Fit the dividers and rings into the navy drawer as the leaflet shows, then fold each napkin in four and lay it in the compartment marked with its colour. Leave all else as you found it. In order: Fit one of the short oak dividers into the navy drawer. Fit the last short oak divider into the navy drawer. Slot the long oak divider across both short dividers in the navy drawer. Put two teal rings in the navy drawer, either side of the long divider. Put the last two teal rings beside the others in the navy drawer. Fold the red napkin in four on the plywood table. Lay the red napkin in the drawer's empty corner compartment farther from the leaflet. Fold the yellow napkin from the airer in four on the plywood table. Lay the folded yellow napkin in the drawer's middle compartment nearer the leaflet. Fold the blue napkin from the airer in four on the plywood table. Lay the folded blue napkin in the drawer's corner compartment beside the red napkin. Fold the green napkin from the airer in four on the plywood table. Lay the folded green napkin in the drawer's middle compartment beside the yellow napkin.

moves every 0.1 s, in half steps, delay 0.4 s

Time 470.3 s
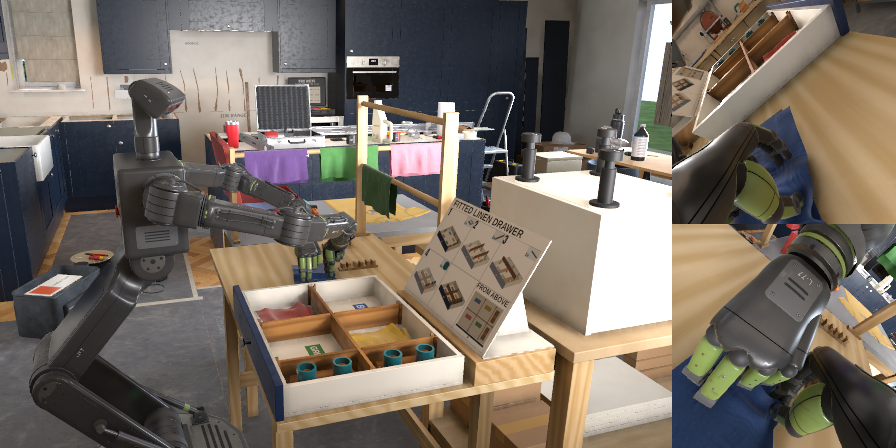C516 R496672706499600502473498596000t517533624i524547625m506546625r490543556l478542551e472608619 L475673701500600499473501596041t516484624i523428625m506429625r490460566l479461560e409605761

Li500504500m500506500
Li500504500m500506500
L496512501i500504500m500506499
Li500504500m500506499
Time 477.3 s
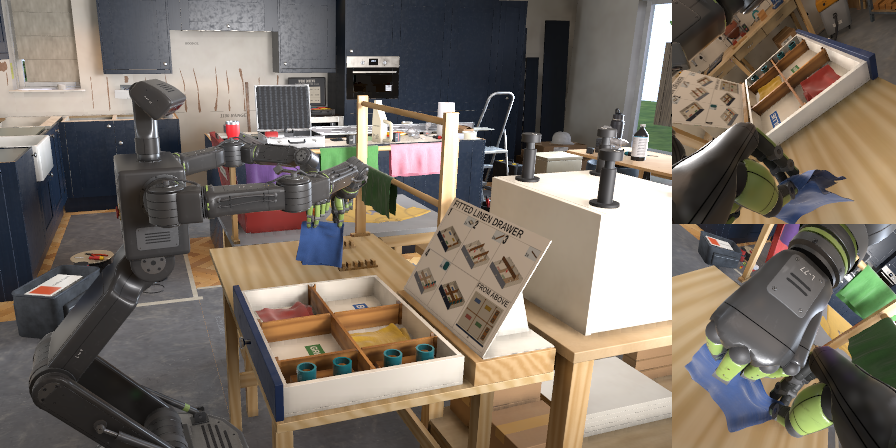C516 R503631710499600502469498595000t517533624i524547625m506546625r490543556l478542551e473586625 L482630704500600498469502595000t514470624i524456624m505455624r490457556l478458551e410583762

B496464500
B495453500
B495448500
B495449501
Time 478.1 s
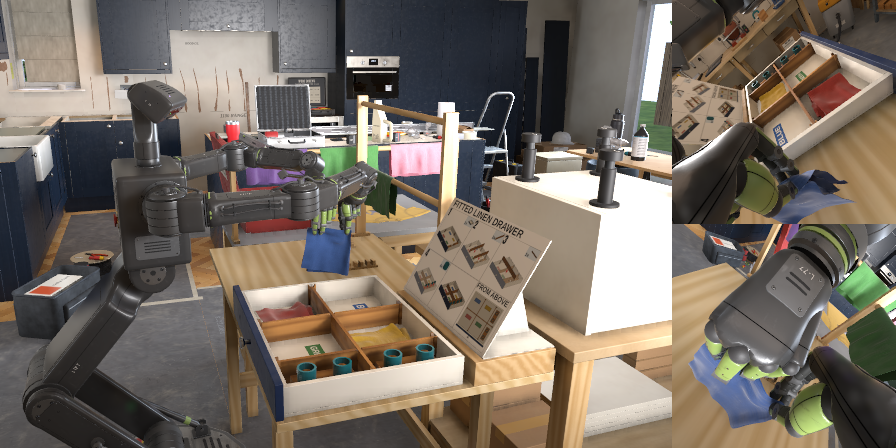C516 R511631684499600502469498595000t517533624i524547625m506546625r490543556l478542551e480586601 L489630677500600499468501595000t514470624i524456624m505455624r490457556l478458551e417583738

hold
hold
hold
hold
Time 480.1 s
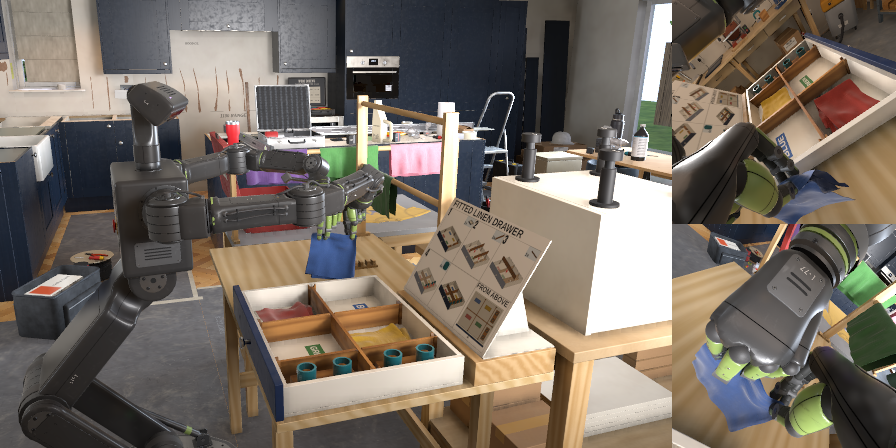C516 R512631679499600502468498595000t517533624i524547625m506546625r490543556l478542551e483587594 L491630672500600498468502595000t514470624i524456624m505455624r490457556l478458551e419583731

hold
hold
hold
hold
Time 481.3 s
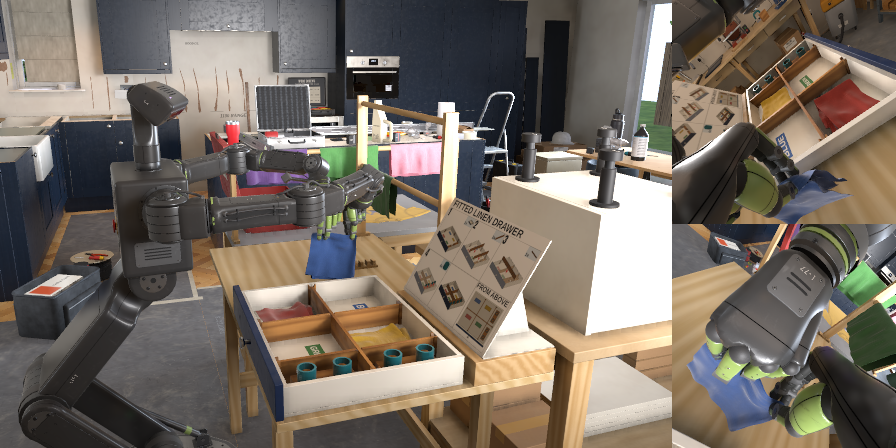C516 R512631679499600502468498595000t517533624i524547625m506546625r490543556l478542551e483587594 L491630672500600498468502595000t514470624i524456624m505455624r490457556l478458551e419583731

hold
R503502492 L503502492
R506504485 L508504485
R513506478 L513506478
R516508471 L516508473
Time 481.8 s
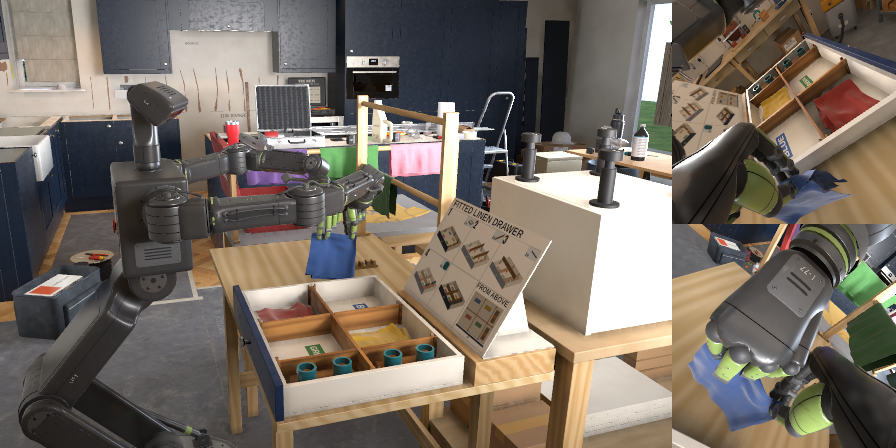C516 R512631679499600502468498595000t517533624i524547625m506546625r490543556l478542551e483587594 L491630672500600498468502595000t514470624i524456624m505455624r490457556l478458551e419583731

R518508469 L518508469
R516508467 L516510467
R513508466 L514510468
R509510466 L512510468
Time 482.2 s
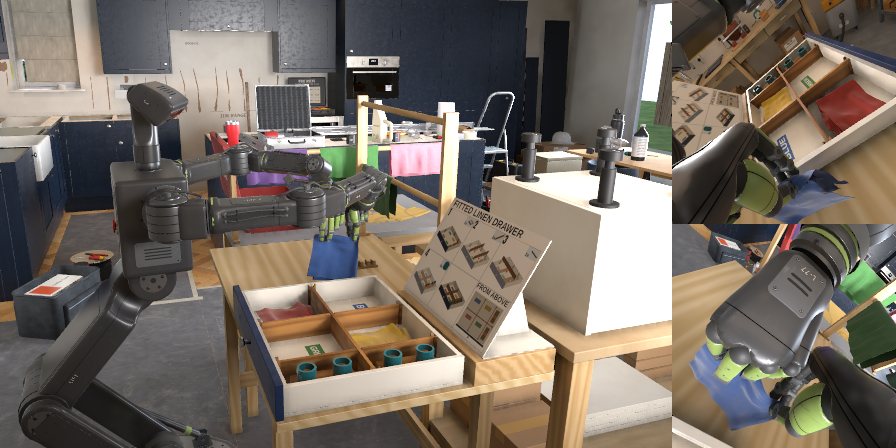C516 R515632675499600502468498595000t517533624i524547625m506546625r490543556l478542551e484587591 L494631668500600498468502595000t514470624i524456624m505455624r490457556l478458551e422584727

R509510466 L509508466
R509510466 L509510466e517498477
R509512466 L509512466e515494478
R509514466 L508514469e517502477
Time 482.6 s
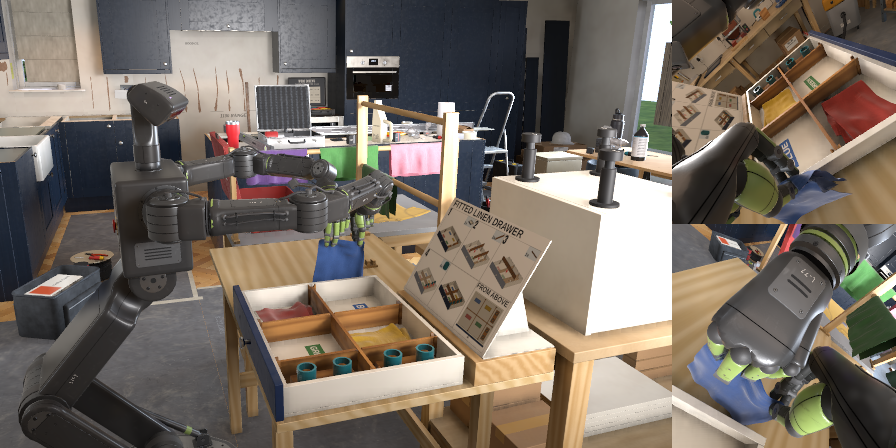C516 R518633668499600502468498595000t517533624i524547625m506546625r490543556l478542551e485589586 L497633662500600498468502595000t514470624i524456624m505455624r490457556l478458551e427585722

R507514467 L508516469e515506478
R508514469 L508516469
R507518467e503502479 L508516469
R509516466 L508514469
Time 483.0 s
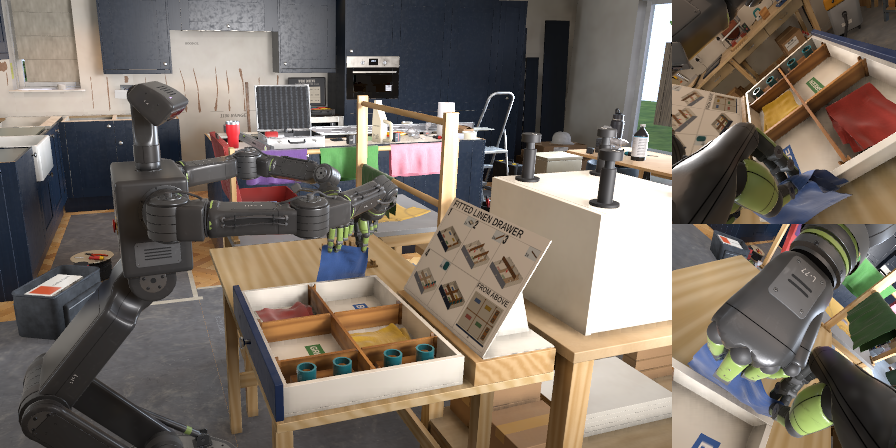C516 R521636660499600502468498595000t517533624i524547625m506546625r490543556l478542551e486591580 L500636654500600498468502595000t514470624i524456624m505455624r490457556l478458551e430585718

R508514469500500498500 L508516471
R508516469 L508520471
R508516469 L508518469
R508518469 L508518471
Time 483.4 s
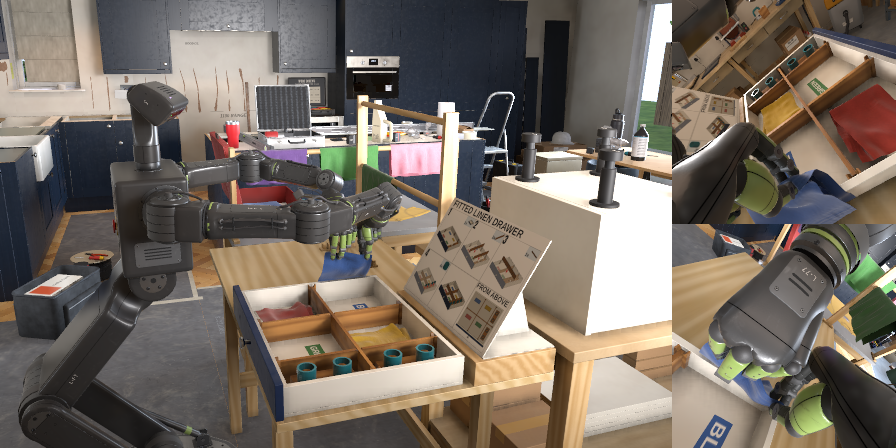C516 R523639653499600502468498595000t517533624i524547625m506546625r490543556l478542551e486591575 L502639647500600498468502595000t514470624i524456624m505455624r490457556l478458551e434586713

R508520471 L506520473
R508522473 L506522473
R506524473 L507524475
R506526473 L507526475
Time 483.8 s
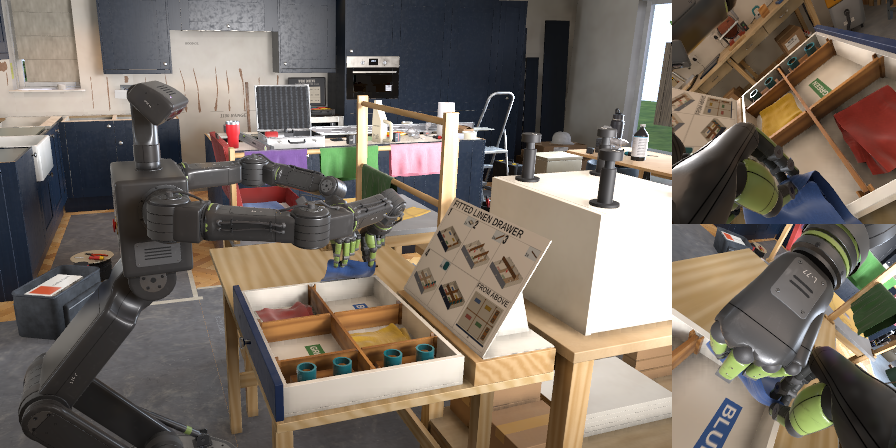C516 R525642647500600502468498595000t517533624i524547625m506546625r490543556l478542551e486594570 L504642641500600498468502595000t514470624i524456624m505455624r490457556l478458551e437589707

R506524473 L507526475
R507524475 L505524475
R507524475 L505524475
R507526475 L507526477500500498500
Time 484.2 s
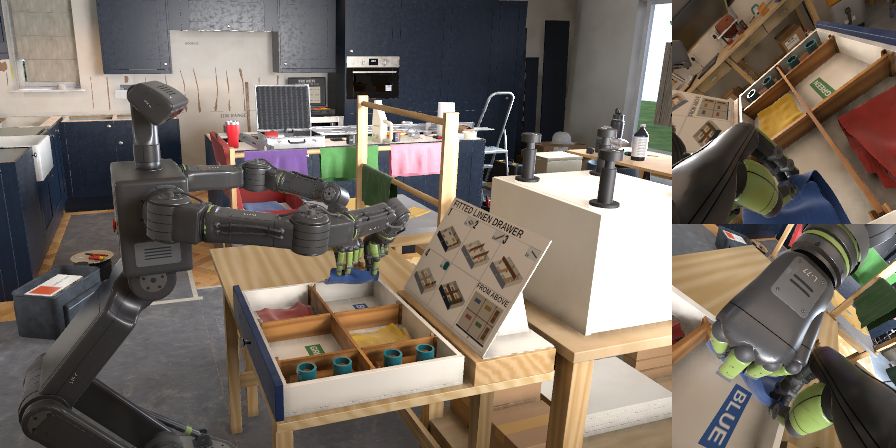C516 R527647642500600502468498595000t517533624i524547625m506546625r490543556l478542551e486596567 L506647636500600498468502595000t514470624i524456624m505455624r490457556l478458551e439592702

R507526475 L507526475
R505528475 L505526477e506526473
R505526477 L505528477
R505528477e501504496 L505528477
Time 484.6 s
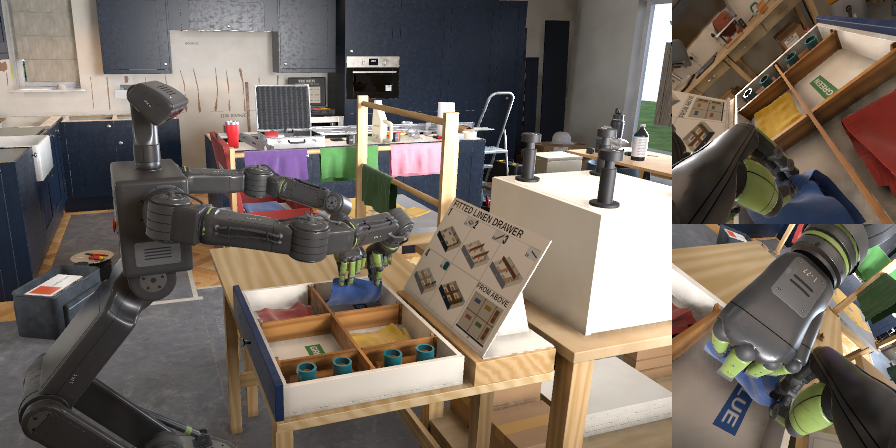C516 R529652636500600502468498595000t517533624i524547625m506546625r490543556l478542551e485599564 L508652630500600498468502595000t514470624i524456624m505455624r490457556l478458551e441595696

R505528477 L505528477
R505528479 L505528479
R504526483 L504526483
R504522485 L502524488
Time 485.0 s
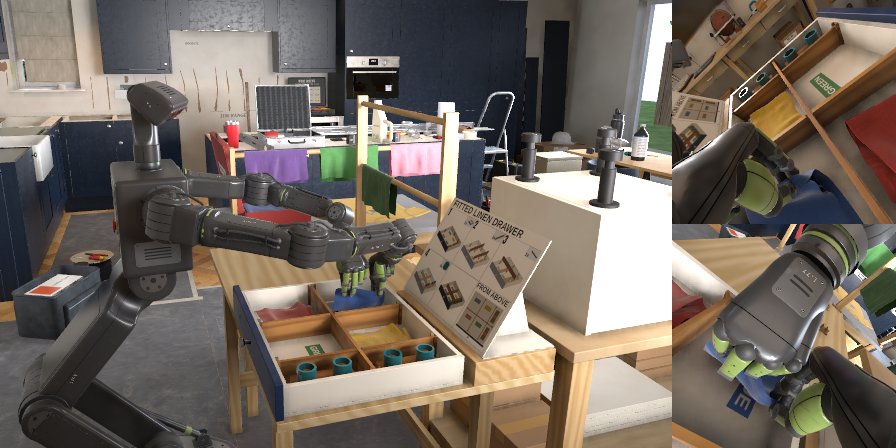C516 R531658631499600502468498595000t517533624i524547625m506546625r490543556l478542551e485601562 L509658625500600498468502595000t514470624i524456624m505455624r490457556l478458551e442600690

R501516490 L501518492
R499512494 L499510494
L500504498
hold
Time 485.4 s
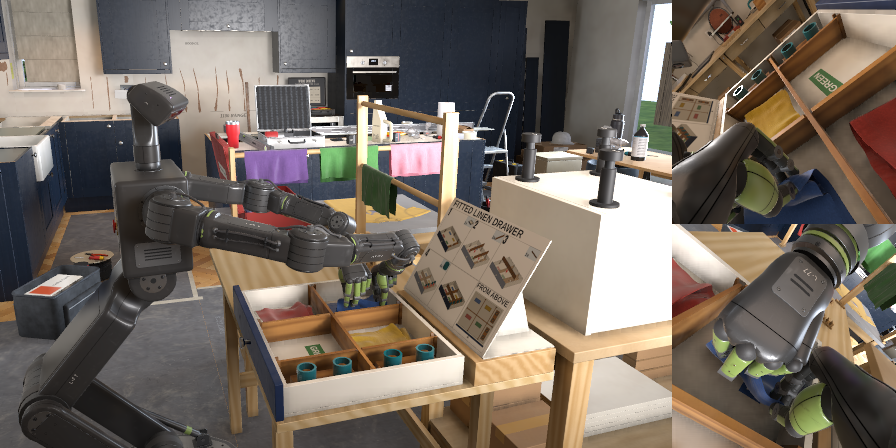C516 R532664627500600502468498595000t517533624i524547625m506546625r490543556l478542551e484604561 L511664621500600498468502595000t514470624i524456624m505455624r490457556l478458551e442604684

hold
hold
hold
hold
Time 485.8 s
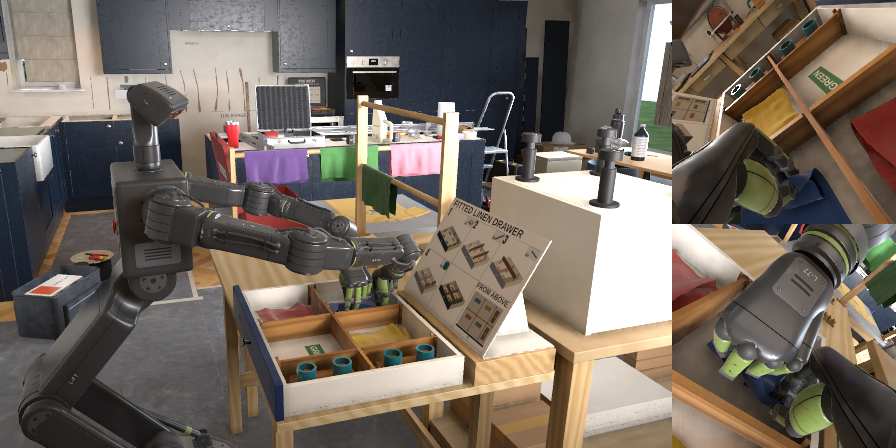C516 R532665626500600502468498595000t517533624i524547625m506546625r490543556l478542551e484604561 L511665620501600498468502595000t514470624i524456624m505455624r490457556l478458551e442605683

R496500503 L496500503
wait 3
Rt500518494i497492497m499493496l500500501 Lt502484495i497504498m500505496r500500501
Rt499509497i499503499m500504498r500500503l501499504 Lt501491498i499496501m501495499r500501504l500501501
Rt498498500i501513501m500515500r500496506l501498506 Lt501500500i500484502m501484501r500502508l501502506
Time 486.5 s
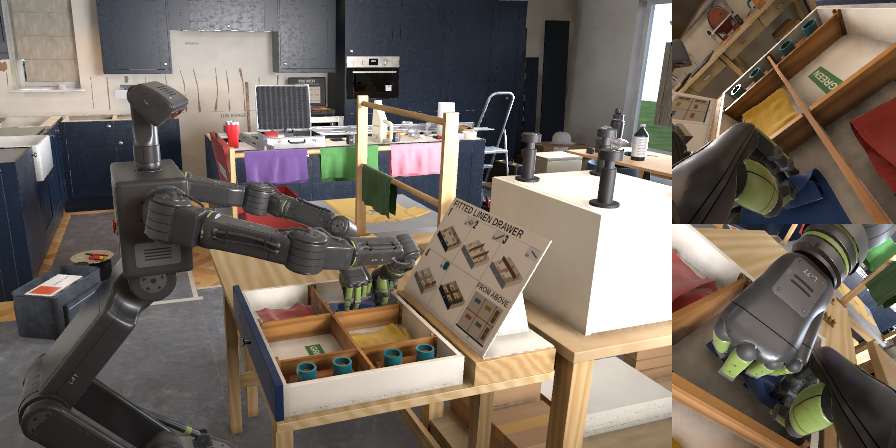C516 R532665626500600502468498595000t517533624i524547625m506546625r490543556l478542551e484604561 L511665621501600498468502595000t514470624i524456624m505455624r490457556l478458551e442605683

Rt498494500i500514500m500518500r500496507l501498507 Lt500504501i501482501m500484500r500501506l500502505
Rt499491501i500516500m499517501r500498506 Li500483501m500484501l500501503
Ri500509500m500508501r500501503l500499503 Lt500504501i499491500m500492501r500500502l500500502
Rt500498500r500500502 Li499497500r500500502
Rm500499500r500500502
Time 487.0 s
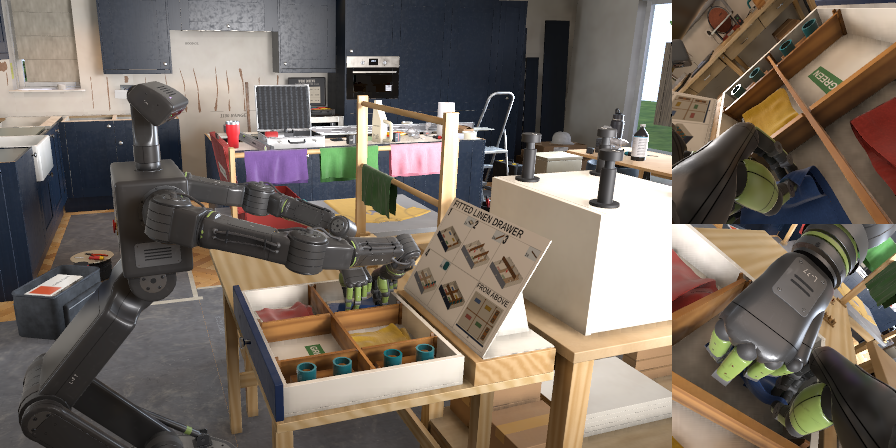C516 R532665626500600502468498595011t515532624i524558625m507559625r490540562l479540557e484604561 L511665621501600498468502595011t515469623i524442625m506442625r490459563l479461556e442605683

Rr500500501 Lr500501501l500500502
Lr500501501
L498500500
R498498500 L498498500r500500501l501500501
R498496500 L500496498
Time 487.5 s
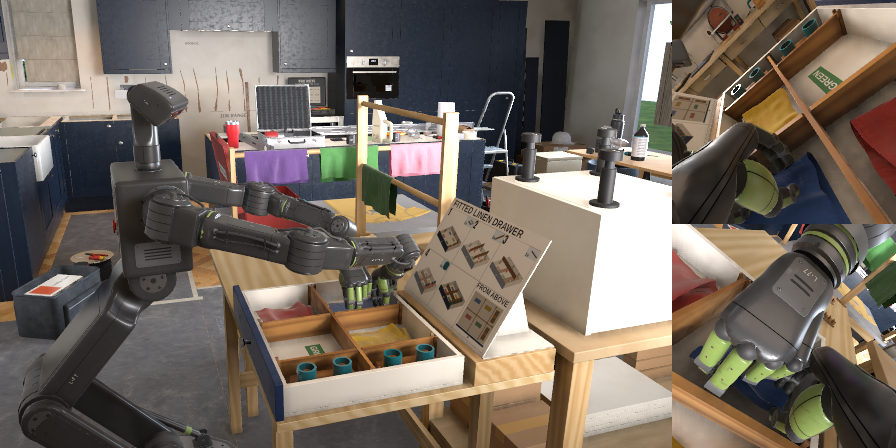C516 R532665626500600502468498595024t515527624i524566625m506566625r490540566l478539560e484604561 L511665621501600498468502595024t515473624i523434625m506434626r490459565l478461559e442605683

R498494500 L500496498
R498494498 L497494496
R499490496 L499490496
R499486496 L499486494
R499484496 L501484492
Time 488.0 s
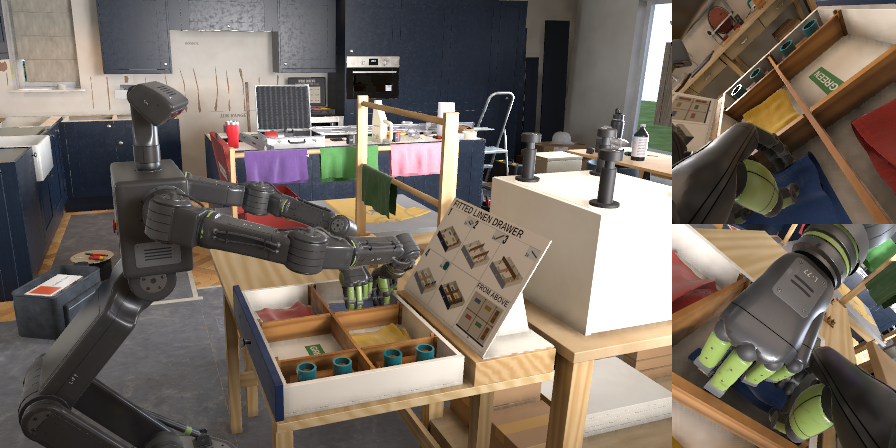C516 R532664626500600502468498595024t515527624i524566625m506566625r490540566l478539560e484604561 L511664620501600498468502595024t515473624i523434625m506434626r490460566l479461560e442604683

R499484496 L501484492
R499482496 L501482492
R497478496 L501478494
R498474498 L501474492
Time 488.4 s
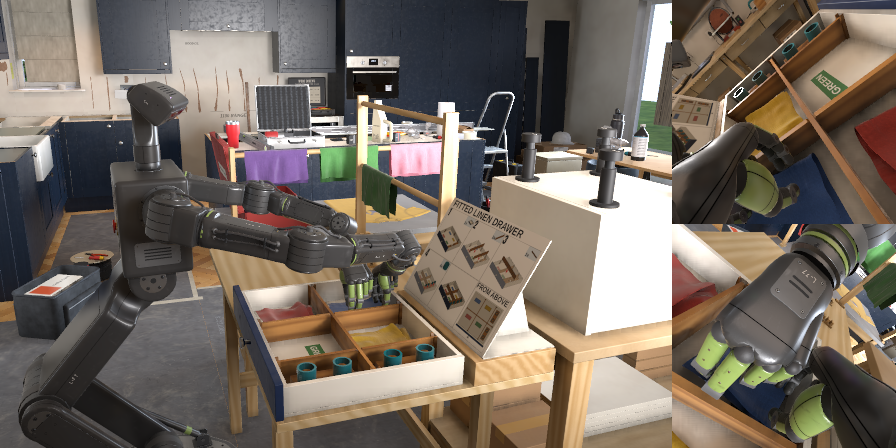C516 R533661625500600502468498595024t515527624i524566625m506566625r490540566l478539560e484603560 L511661619501600498468502595024t515473624i523434625m506434626r490460566l479461560e443603682

R498468500 L499468496
R498458502 L496460503e505468507
R497450507 L495450511
R493444511 L492444517
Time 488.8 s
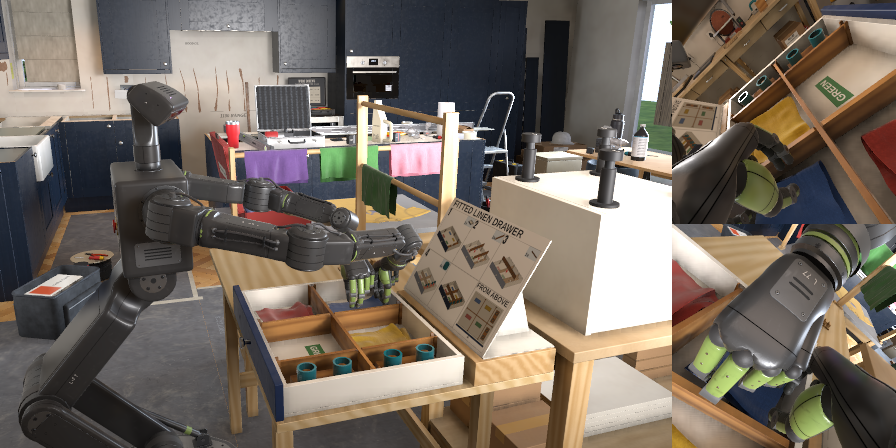C516 R533656624500600502468498595024t515527624i524566625m506566625r490540566l478539560e484601559 L512656617501600498468502595024t515473624i523434625m506434626r490460566l479461560e443601680

R491442520e505466507 L490442526
R490440528 L486440532
R486442532 L485444535
R485452535 L485452536
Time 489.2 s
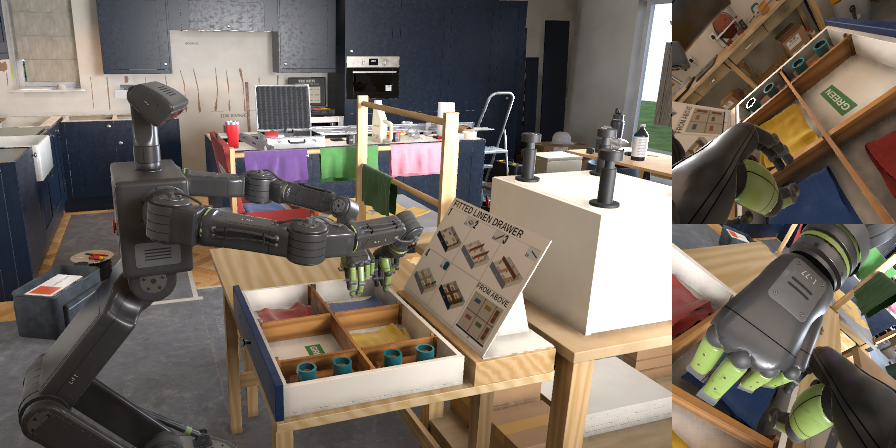C516 R533646625500600502468498595024t515527624i524566625m506566625r490540566l478539560e485596558 L512646618501600498468502595024t515473624i523434625m506434626r490460566l479461560e444594684

R486462532 L488462532
R490472526 L490474526
R494484515 L492484515
hold
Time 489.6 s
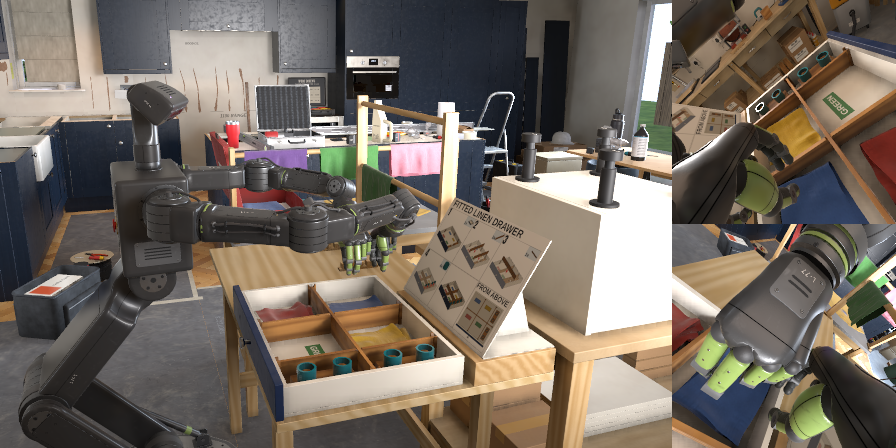C516 R530633633500600502468498595024t515527624i524566625m506566625r490540566l478539560e485590561 L509633626501600498468502595024t515473624i523434625m506434626r490460566l479461560e442587693

hold
R498502500
hold
hold
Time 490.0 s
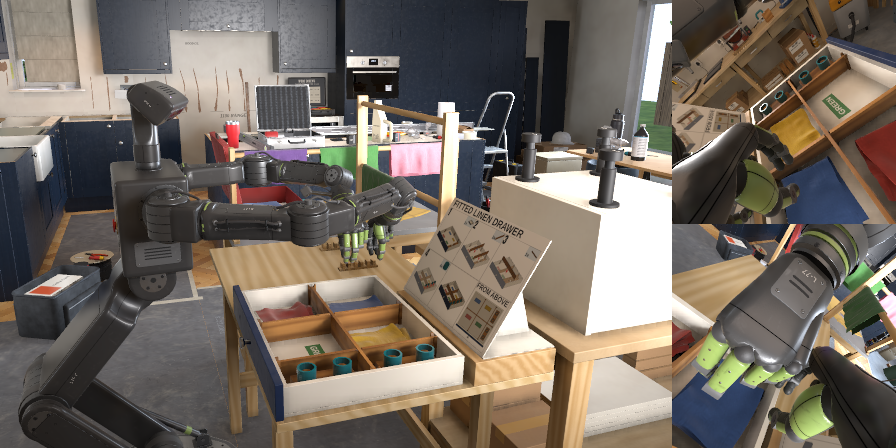C516 R529630635500600502468498595024t515527624i524566625m506566625r490540566l478539560e486588563 L508630629501600498468502595024t515473624i523434625m506434626r490460566l479461560e441585696

B501501501
B506506506
B516515516
B527526528
B535535537
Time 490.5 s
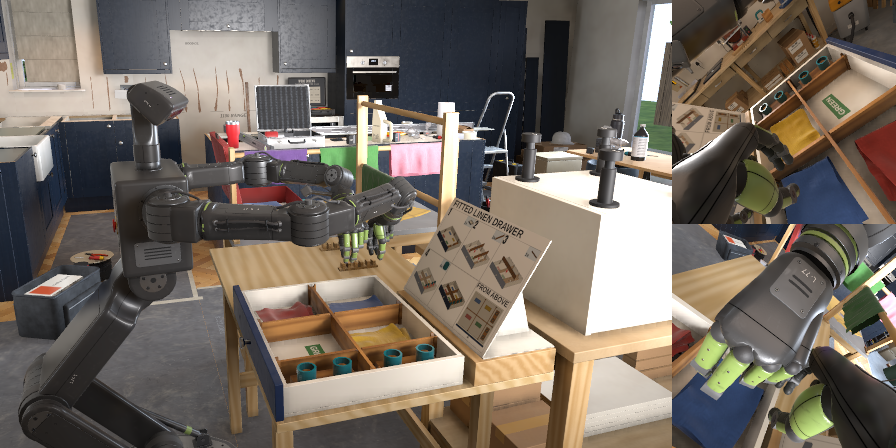C516 R529630635500600502468498595024t515527624i524566625m506566625r490540566l478539560e486588563 L508630629501600498468502595024t515473624i523434625m506434626r490460566l479461560e441585696

B539540542
B539540542
B536537539
B529530532
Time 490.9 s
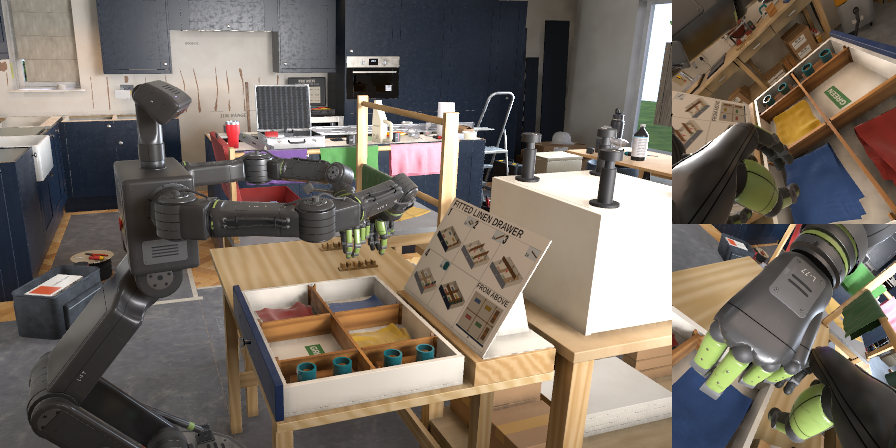C516 R532630654500600502463498593024t515527624i524566625m506566625r490540566l478539560e495588585 L511630647501600499463502593024t515473624i523434625m506434626r490460566l479461560e440585714

B520520522
B509509510
hold
hold
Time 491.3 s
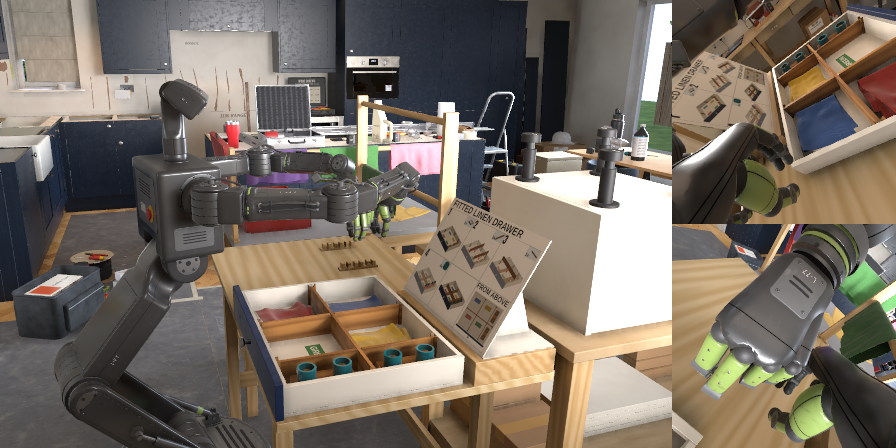C516 R535631695499600501452498588024t515527624i524566625m506566625r490540566l478539560e506588619 L515631685501600498452502588024t515473624i523434625m506434626r490460566l479461560e437585741

hold
hold
hold
hold
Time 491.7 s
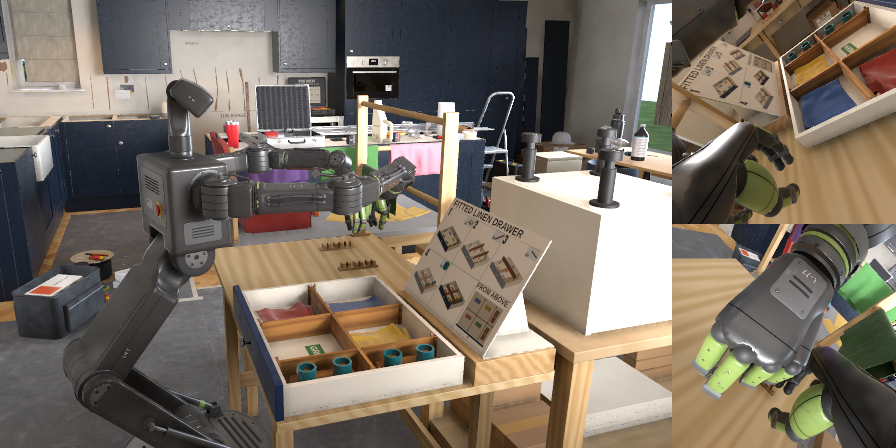C516 R535630703500600502450498586024t515527624i524566625m506566625r490540566l478539560e507588624 L515630692501600498450502586024t515473624i523434625m506434626r490460566l479461560e436585745

hold
hold
hold
R500498500500504500500t500494500i500506500m500506500 L499496508500498500500t500504500i500496500m500495500
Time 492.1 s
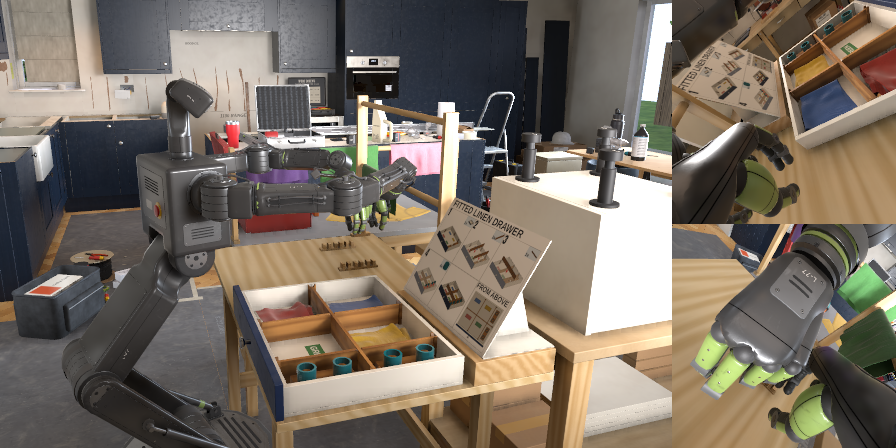C516 R534630704500600501450499586024t515527624i524566625m506566625r490540566l478539560e507588624 L515630693501600498450502586024t515473624i523434625m506434626r490460566l479461560e436585745

R498490500502510500500t500490500i500510500m500510500 L497490519500494500500t500510500i500490500m500490500
R498484498502516502500 L492484531498490498500
R496480499504518501500 L491482540498488498500
R496476501504524501500 L489476550498486498500
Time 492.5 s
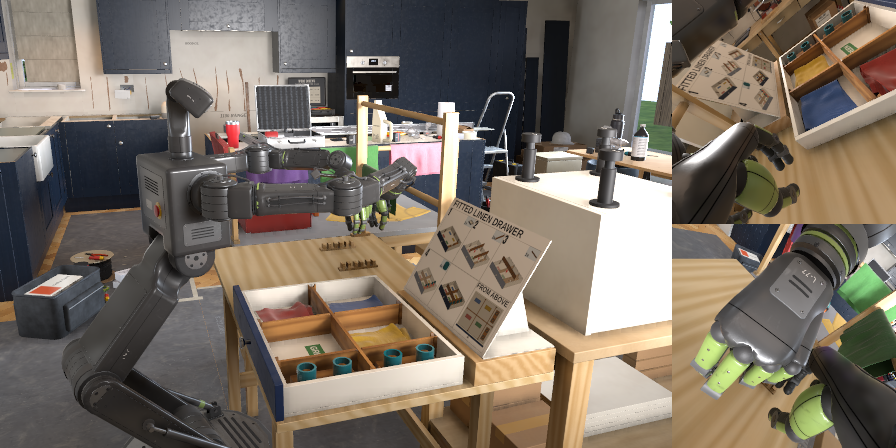C516 R534630704500600501450498586025t515527624i524567625m506566625r490540566l478539560e507588624 L515630693501600498450502586024t515473624i523434625m506434626r490460566l479461560e436585745

R494472501504528501500 L488470556497484496500
R494468501504530501500 L487468563495482497500
R492466501506532501500 L485466565496482499500e458480544
R492466501506532501500 L485466567496482499500e457474540
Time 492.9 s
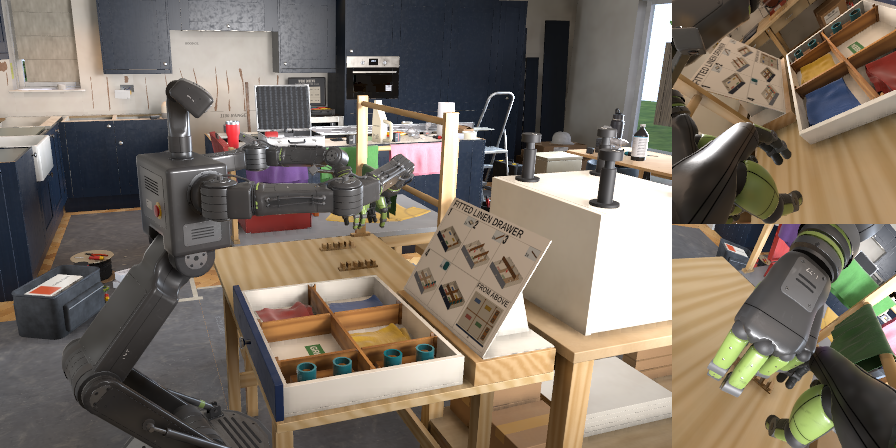C516 R533625704499600504463496593044t515517624i524576625m506576625r490540566l478539560e507587618 L513625702503600497442504581043t515482624i523424625m506424626r490460566l479461560e431583753

R494464501506532501500 L485464567497480496500
R494466501504532501500e494472475 L485468565498480498500
R492466501506532501500e495468477 L487466564496480499500
R492466503506532499500 L489466566495480497500
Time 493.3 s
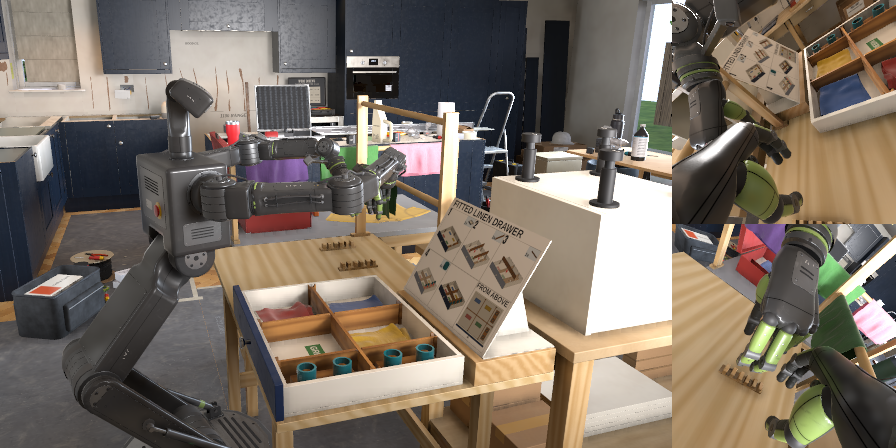C516 R532619705500600507483493598044t515517624i524576625m506576625r490540566l478539560e507583611 L510618715506600495433507574043t515483624i523424625m506424626r490460566l479461560e422579762

R495468507506532499500 L491466566497480494500
R496470517508532497500 L495470563497478492500
R495474523509532495500 L501474561497474490500
R496474529511532494500 L503474562496472488500
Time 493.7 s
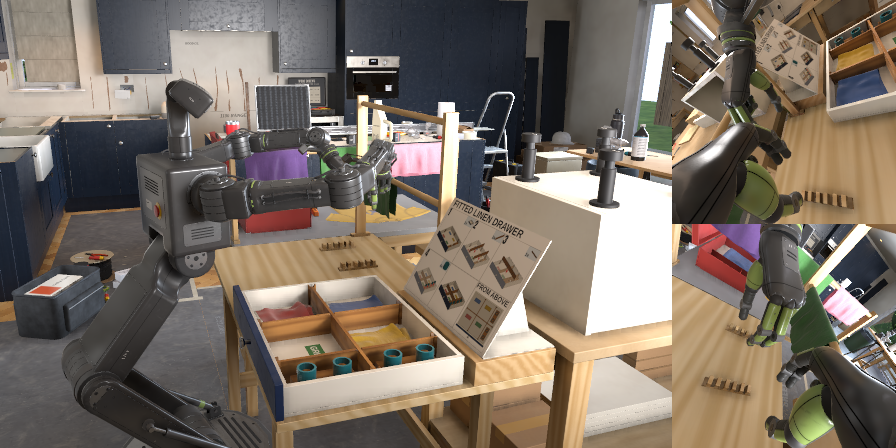C516 R530611706501599511507489599044t515517624i524576625m506576625r490540566l478539560e506577606 L507611729509599493423511563043t515483624i523424625m506424626r490460566l479461560e413576769

R496474531513532492500 L505474562496474486500
R496474531513532492500 L507474562498472486500e466488515
R496476531513532492500e495470525 L506476560498472486500e467484513
R496476531511532492500e494470531 L505476560498472486500
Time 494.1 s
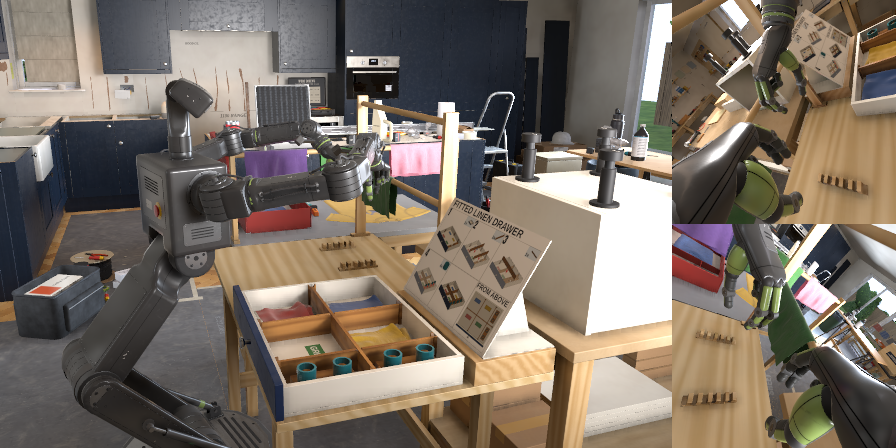C516 R529603711508598517532482593044t515517624i524576625m506576625r490540566l478539560e505572606 L506603745518598493413519545043t515483624i523424625m506424626r490460566l479461560e405574774

R495474533511532492500e495474537 L505476560496472486500
R497476533511532492500e494478541 L507476562496472486500
R497476533513532492500 L507474562498472486500
R496478531513532492500 L506476560498474486500
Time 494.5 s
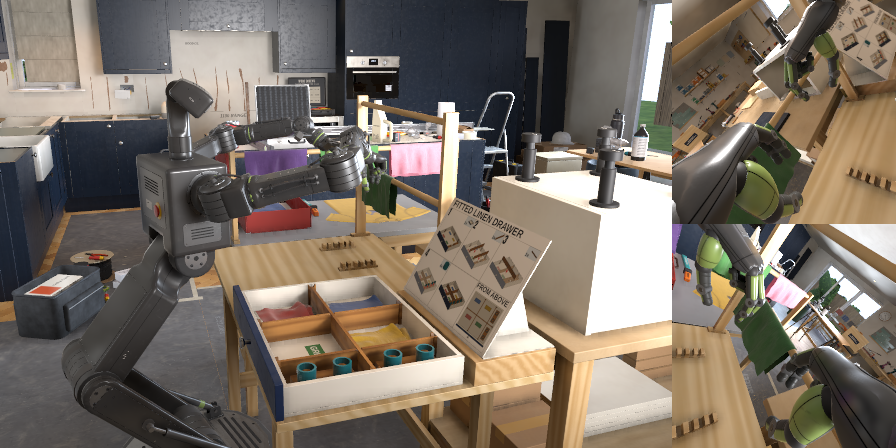C516 R529598717518596522549472583044t515517624i524576625m506576625r490540566l478539560e504566611 L507598756528596495408528529043t515483624i523424625m506424626r490460566l479461560e399572777

R497476533513532492500 L506476560498474486500
R501478534511530490500 L508480559498472486500
R505486536511528490500 L512486559498474486500
R516498540510526488500 L522498557500478486500
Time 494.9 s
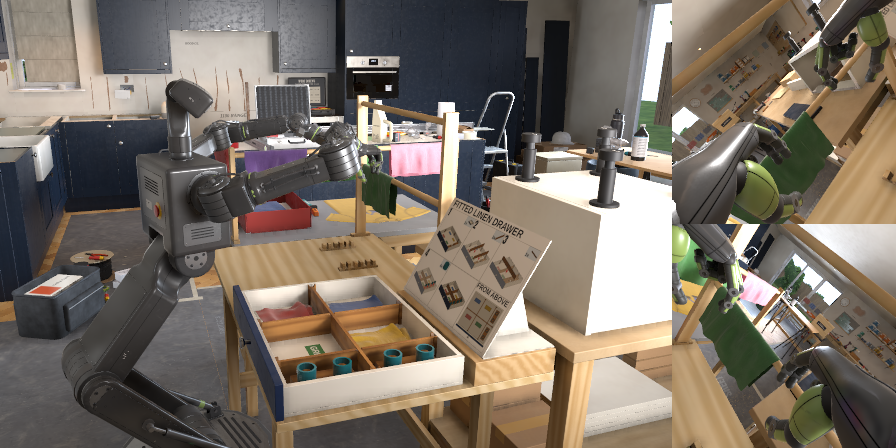C516 R528591725530592525567461564044t515517624i524576625m506576625r490540566l478539560e503562621 L509591772539592500408539506043t515483624i523424625m506424626r490460566l479461560e394571779

R529512544510522486500e485504567 L531510558502482484500e512506498
R537520547508520485500e483510567 L536520555502484484500
R539524545506516485500e485518563 L536522553504486483500
R534522540506514487500 L533522546504488485500
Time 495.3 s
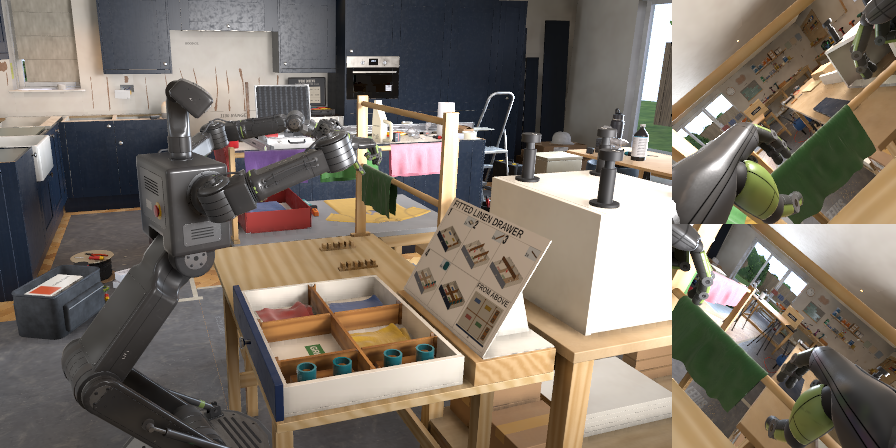C516 R529588734542587525575451545044t515517624i524576625m506576625r490540566l478539560e500561633 L512588785548587507413548489043t515483624i523424625m506424626r490460566l479461560e393571779

R529518532507512489500 L527518536505490489500
R519514522505508491500 L520512525503492492500
R514510514503506493500 L514508516501496494500
R509506509 L510506511501496496500
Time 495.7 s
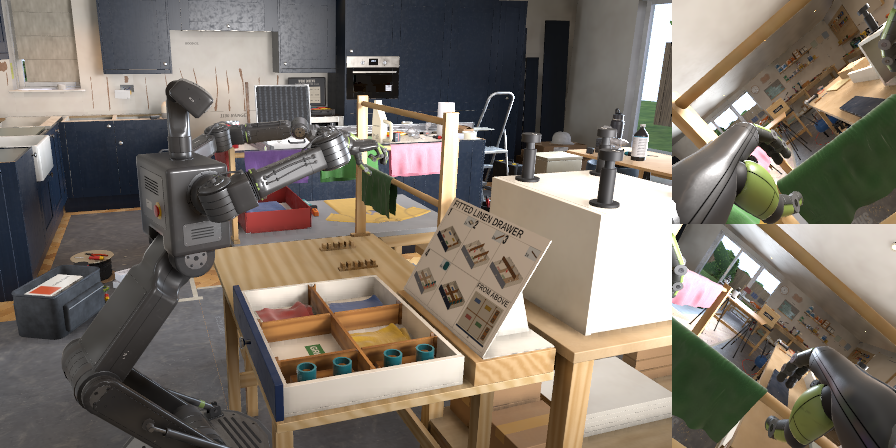C516 R536591743552582523575443534044t515517624i524576625m506576625r490540566l478539560e497564647 L518591796556582513420557482043t515483624i523424625m506424626r490460566l479461560e398574778

R507506507502502498500 L507506507
L505504503502498498500
R502504500
hold
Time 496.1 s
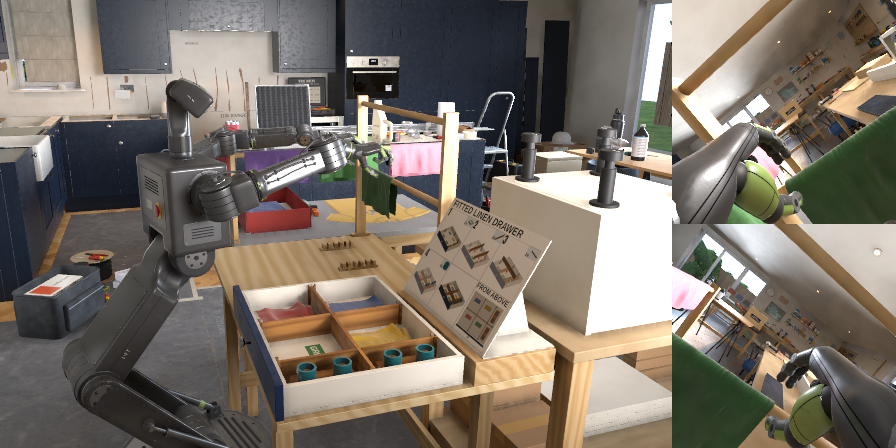C516 R541593748558578522573438528044t515517624i524576625m506576625r490540566l478539560e495567653 L523593802560579516424562479043t515483624i523424625m506424626r490460566l479461560e401577777

hold
hold
hold
R501502496 L501502496
